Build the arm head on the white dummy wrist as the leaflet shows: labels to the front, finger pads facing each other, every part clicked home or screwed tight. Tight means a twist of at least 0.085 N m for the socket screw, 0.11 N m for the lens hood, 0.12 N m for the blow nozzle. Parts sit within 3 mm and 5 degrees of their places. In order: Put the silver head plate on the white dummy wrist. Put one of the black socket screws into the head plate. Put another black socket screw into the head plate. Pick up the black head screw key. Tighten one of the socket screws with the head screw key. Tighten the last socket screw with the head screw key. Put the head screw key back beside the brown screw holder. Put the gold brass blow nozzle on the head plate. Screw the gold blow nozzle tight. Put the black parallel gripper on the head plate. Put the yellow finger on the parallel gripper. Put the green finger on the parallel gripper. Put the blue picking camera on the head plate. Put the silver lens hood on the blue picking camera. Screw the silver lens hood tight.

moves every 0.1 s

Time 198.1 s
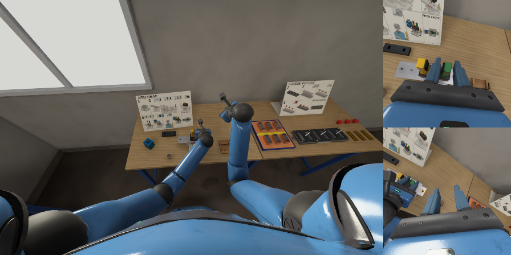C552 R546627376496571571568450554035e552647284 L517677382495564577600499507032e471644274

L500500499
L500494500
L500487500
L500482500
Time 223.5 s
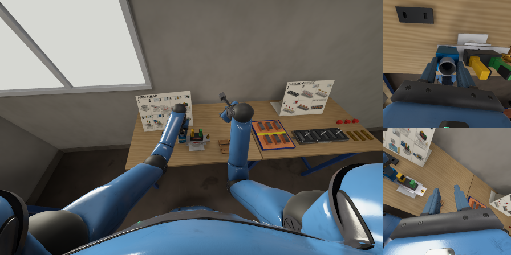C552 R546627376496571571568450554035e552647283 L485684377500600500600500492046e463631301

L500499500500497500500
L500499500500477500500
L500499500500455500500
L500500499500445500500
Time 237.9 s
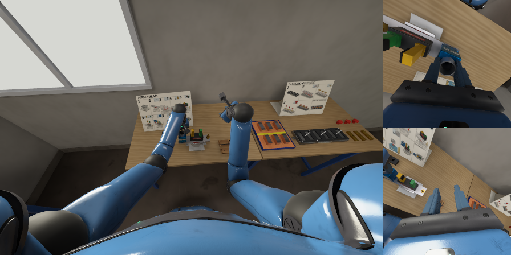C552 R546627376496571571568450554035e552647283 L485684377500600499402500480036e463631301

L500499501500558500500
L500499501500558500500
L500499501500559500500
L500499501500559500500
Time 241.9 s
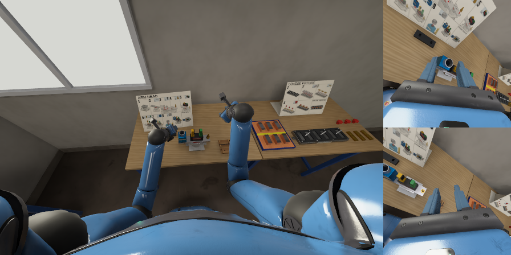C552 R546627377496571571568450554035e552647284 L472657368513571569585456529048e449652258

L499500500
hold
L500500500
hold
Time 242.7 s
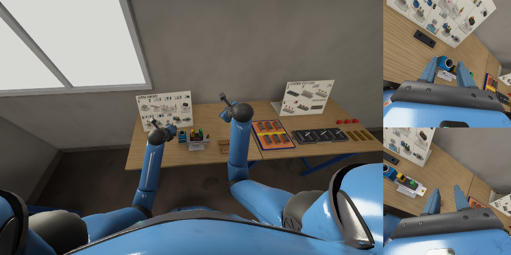C552 R546627376496571571568450554035e552647283 L472658368513571569585456529048e449652258

hold
hold
hold
hold
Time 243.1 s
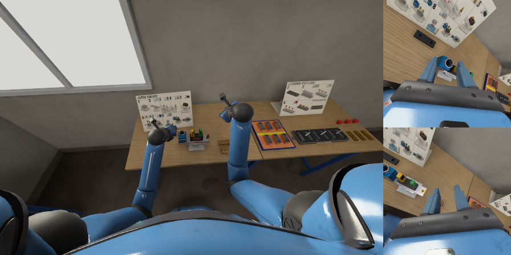C552 R546627376496571571568450554035e552647283 L472658368513571569585456529048e449652257

done
